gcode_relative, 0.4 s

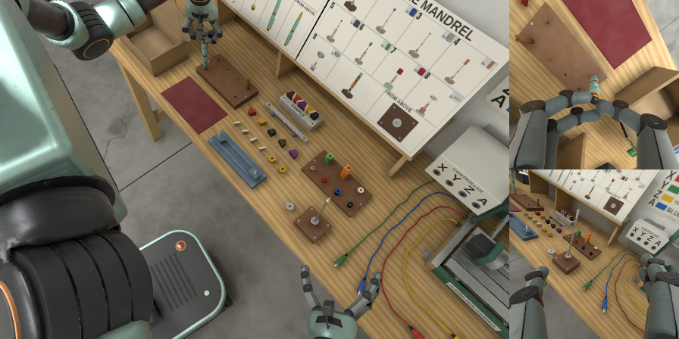R 409 -351 192, 75 55 -36, 66 -65 39, 126, tips 0 -75 146, 12 74 147, -12 74 147. L 512 428 146, -1 4 -100, -83 56 3, 0, tips 0 11 131, 12 -11 132, -12 1 128. Base. Camera 170 -336 927, 27 35 -90, 84 -54 4

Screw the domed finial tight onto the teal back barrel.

T2 G91 G1 X-4.6 Y1.9 Z-0.4 A-0.5 B-1.8 C44.9 S0.0
T2 M100 (thumb) 0.0 -1.8 -1.9
T2 M100 (index) 0.0 2.1 -1.0
T2 M100 (middle) 0.0 2.4 -1.2
